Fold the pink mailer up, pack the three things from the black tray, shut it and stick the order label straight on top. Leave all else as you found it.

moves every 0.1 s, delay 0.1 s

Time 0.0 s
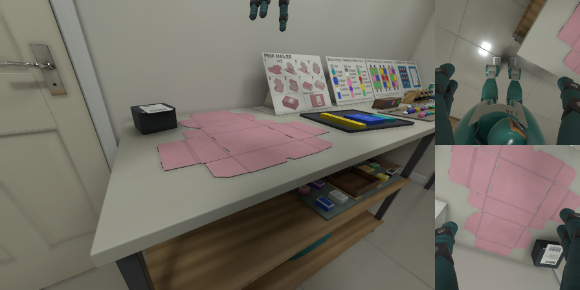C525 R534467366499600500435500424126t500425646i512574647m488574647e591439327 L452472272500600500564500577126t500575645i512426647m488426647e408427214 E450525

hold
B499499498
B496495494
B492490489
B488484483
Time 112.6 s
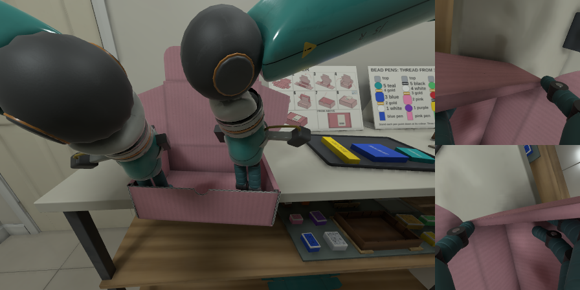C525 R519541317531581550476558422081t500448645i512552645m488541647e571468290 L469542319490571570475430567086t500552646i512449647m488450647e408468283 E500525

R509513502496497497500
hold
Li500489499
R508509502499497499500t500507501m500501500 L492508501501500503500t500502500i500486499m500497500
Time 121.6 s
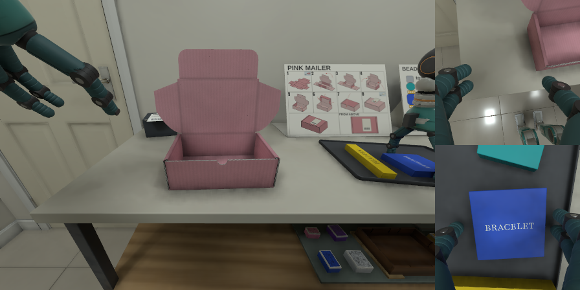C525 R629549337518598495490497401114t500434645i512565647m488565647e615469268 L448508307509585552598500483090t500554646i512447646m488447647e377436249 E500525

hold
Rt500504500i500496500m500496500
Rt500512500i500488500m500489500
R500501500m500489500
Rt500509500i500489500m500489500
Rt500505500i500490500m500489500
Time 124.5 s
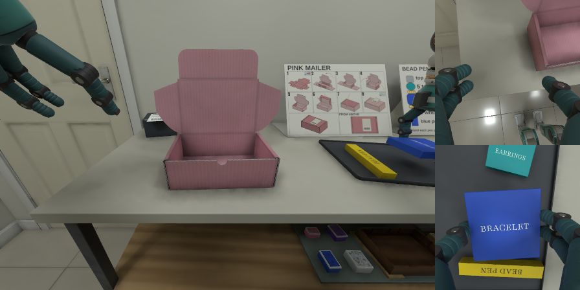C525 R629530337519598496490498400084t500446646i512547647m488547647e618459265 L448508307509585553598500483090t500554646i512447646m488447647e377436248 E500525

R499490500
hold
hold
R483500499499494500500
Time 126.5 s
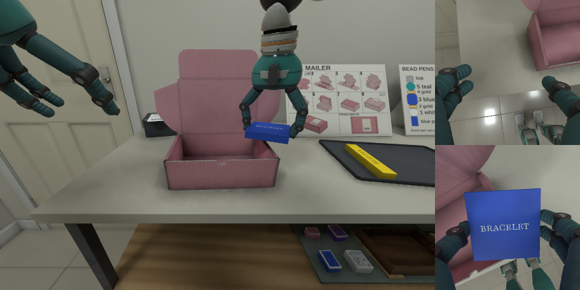C525 R519525333507599515596497472084t500446646i512547647m488547647e579455288 L448508307509585552598500483090t500554646i512447646m488447647e377436249 E500525

R434497499502476500500
R446502499502480499500
R460505500501485500500
R478518502501492500500
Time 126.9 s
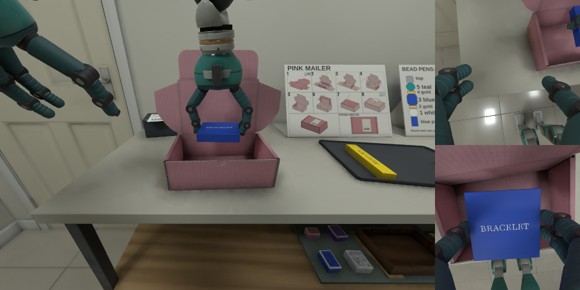C525 R496525332503598519600497499084t500446646i512547647m488547647e560458290 L448509307509585552598500483090t500554646i512447646m488447647e377436249 E500525

R491532505501497500500
R498538505
R500536505
R501531503
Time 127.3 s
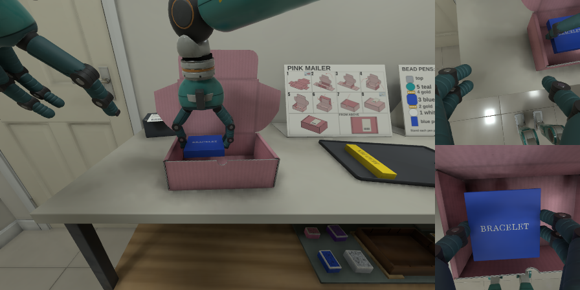C525 R492538334502598519600497504084t500446646i512547647m488547647e556466290 L448509307509585552598500483090t500554646i512447646m488447647e377436248 E500525

R500526500
R500518500
R501514500
R500507500
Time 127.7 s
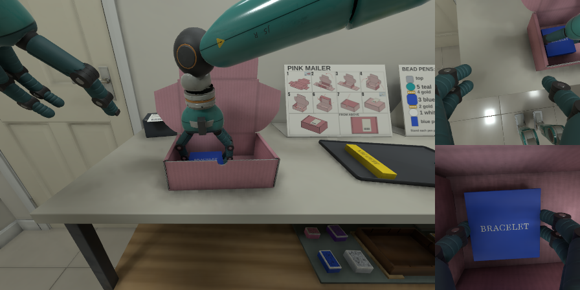C525 R492548334502598519600497504084t500446646i512547647m488547647e555472290 L448508307509585552598500483090t500554646i512447646m488447647e377436248 E500525

hold
R500501499500499500500
hold
R500501500
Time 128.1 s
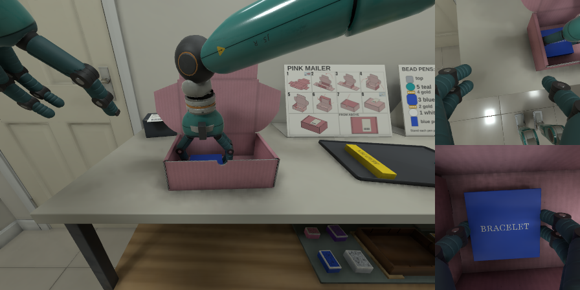C525 R492549334502598519600497504084t500446646i512547647m488547647e555472290 L448509307509585552598500483090t500554646i512447646m488447647e377436249 E500525

Rt500512500i500491499m500491499
Rt500504500i500497500m500497500
R500500500t500499500i500501500m500501500
Rt500498500i500502500m500502500
R500499500t500497500i500503500m500503500
R500498500t500496500i500504500m500504500
R500497500t500494500i500508500m500508500
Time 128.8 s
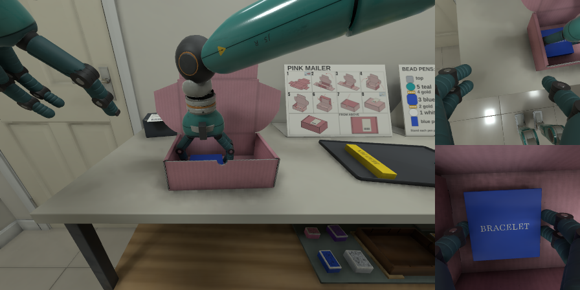C525 R492549334502598519600497505091t500442646i512550647m488550647e555472290 L448509307509585552598500483090t500554646i512447646m488447647e377436248 E500525

R500492500
R500484500t500497500
R500471500t500501500
R500461499t500503500
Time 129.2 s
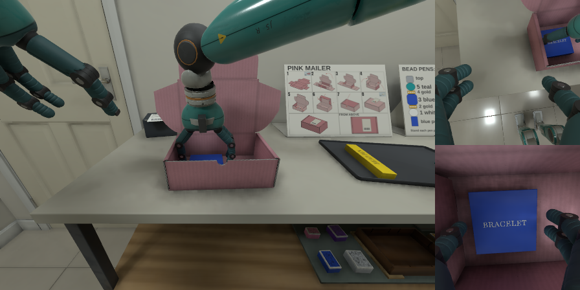C525 R492542334502598519600497505102t500438646i512557647m488557647e556468290 L448508307509585552598500483090t500554646i512447646m488447647e377436248 E500525

R500454493500501500500t500503500
R503455487499501500500t500502500
R517471490499501501500
R534491497498503502500t500501500
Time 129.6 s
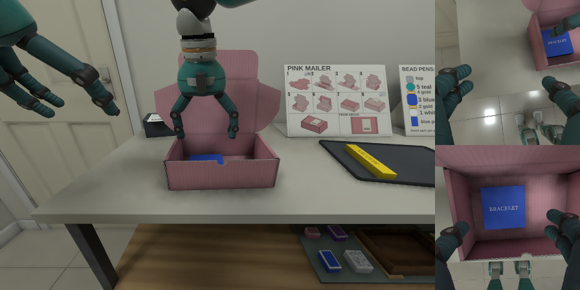C525 R495525331501598520600498504099t500441646i512557647m488557647e563457290 L448508307509585553598500483090t500554646i512447646m488447647e377436248 E500525

R550502500497504503500
R560502500498505503500
R565502499498505503500
R566501499498505503500e556496480
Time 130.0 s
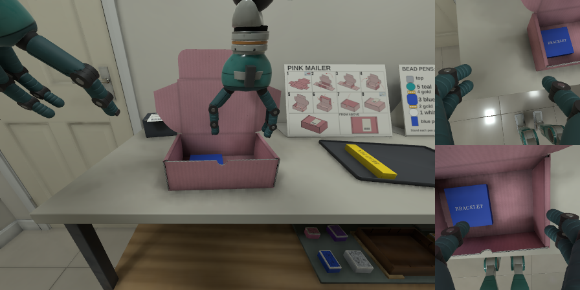C525 R523525331498599517600503496098t500441646i512557647m488557647e586457285 L448508307509585553598500483090t500554646i512447646m488447647e377436248 E500525

R565502499499505502500
R566502499499505501500
R565501500499505501500
R565501500500506501500
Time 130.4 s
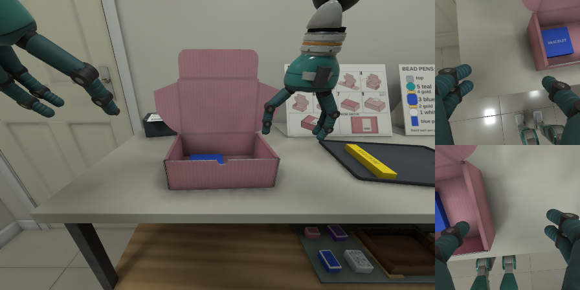C525 R552525331497599516599505488098t500441646i512557647m488557647e607456274 L448508307509585553598500483090t500554646i512447646m488447647e377436248 E500525

R566502499500506501500
R565501499501505501500
R565501500501505500500e526494470
R565501500501505499500
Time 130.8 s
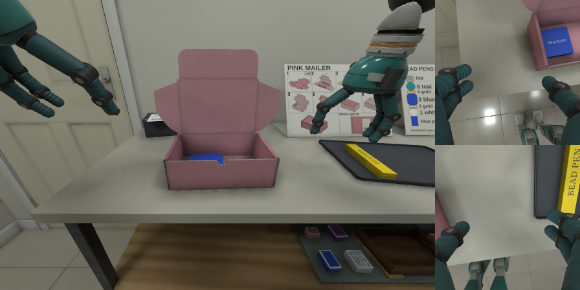C525 R577526331497598518598506481098t500442646i512557647m488557647e622455261 L448508307509585552598500483090t500554646i512447646m488447647e377436248 E500525

R565501500501505498500
R565503499501505498500
R565501499502505497500
R565500499502505497500
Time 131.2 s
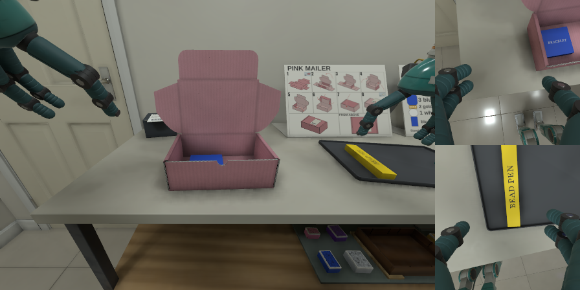C525 R609527331502598520596503473098t500442646i512557647m488557647e629454250 L448509307509585552598500483090t500554646i512447646m488447647e377436248 E500525

R565501499502505496500
R565501500502505495500
R565501500502505495500
R563500500502504495500e502500496
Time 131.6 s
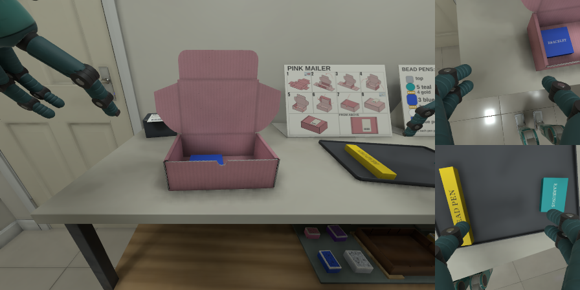C525 R638527331509597522594499466098t500442646i512557647m488557647e632455245 L448509307509585552598500483090t500554646i512447646m488447647e377436248 E500525

R553500499502504495500
R541500500501503495500
R523500500
hold
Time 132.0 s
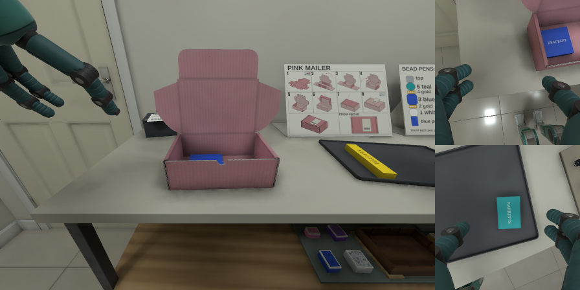C525 R652527331515596523593495463098t500442646i512557647m488557647e632456245 L448508307509585553598500483090t500554646i512447646m488447647e377436248 E500525

hold
hold
R499508501t500504500i500496500m500496500
R499517502t500512500i500488500m500489500
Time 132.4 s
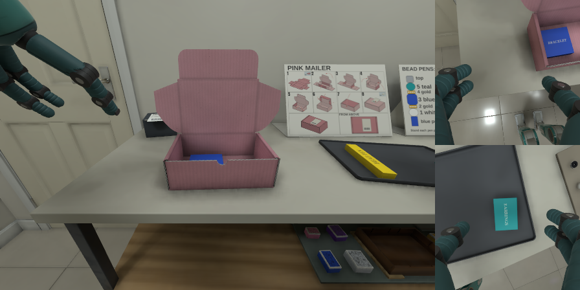C525 R652530331515596523593494463095t500443646i512556647m488555647e632456246 L448508307509585552598500483090t500554646i512447646m488447647e377436249 E500525

R498524503t500506500i500496500m500496500
R498528504t500500499i500498500m500498500
R498531503t500504500i500496500m500495500
R499529501501500499500t500503501i500493500m500493500
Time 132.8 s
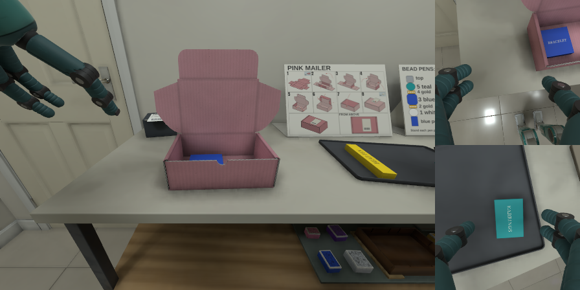C525 R651540333515596523593494463086t500448645i512551647m488550647e631462249 L448508307509585552598500483090t500554646i512447646m488447647e377436249 E500525

R499520500t500501500i500497500m500498500
R498510500t500503500i500498500m500498500
R494503503t500505500i500496500m500495500
R491502504t500514499i500489499m500488499
